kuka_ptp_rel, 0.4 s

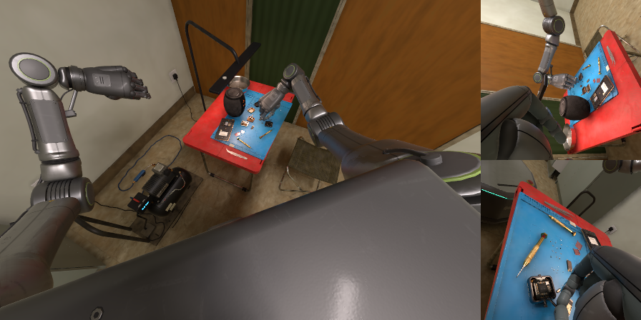R joints 41 31 54 66 -103 -107, 691 -380 14, 13 4 -99, -27 96 1, 0, tips 21 46 128, 23 62 130, 8 53 77, -12 50 69, -26 48 62. L joints 46 23 92 74 -92 -85, 731 152 263, 58 -31 -75, 36 93 -11, 11, tips 18 -35 148, 18 -77 150, 7 -52 88, -12 -48 78, -26 -46 71. Torso joints 380. Camera 120 -23 654, 49 -17 -85, -33 -94 0

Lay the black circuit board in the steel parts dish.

R: PTP_REL {A1 0.02, A2 0.19, A3 0.80, A4 0.32, A5 -0.44, A6 0.72}
